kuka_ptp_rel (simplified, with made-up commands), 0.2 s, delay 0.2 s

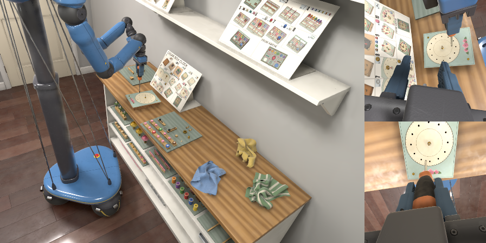R joints -41 18 93 1 -111 24, 427 87 1031, 0 1 -100, 30 -96 -1, 30. L joints 25 2 117 50 -112 -101, 454 215 1107, 26 -66 -70, -93 1 -36, 46. Torso joints 840. Base. Camera 117 -1449 1862, 31 73 -61, 94 -32 10

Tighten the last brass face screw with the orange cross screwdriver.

R: PTP_REL {A1 4.39, A2 3.52, A3 -5.56, A4 -0.11, A5 2.15, A6 2.26}
R: GRIP(0.3)
L: PTP_REL {A1 -0.06, A2 0.09, A3 -0.16, A4 -0.05, A5 0.06, A6 0.01}
